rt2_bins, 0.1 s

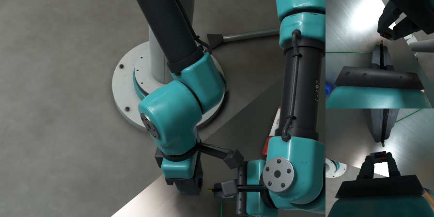R 773 -4 54, 28 24 -93, 94 -25 22, 34. L 800 59 57, -21 -65 -73, -98 14 15, 5. Camera 1032 -71 769, -51 2 -86, 4 100 0

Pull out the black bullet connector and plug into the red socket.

0 128 128 128 128 128 128 254 127 126 128 128 128 128 254
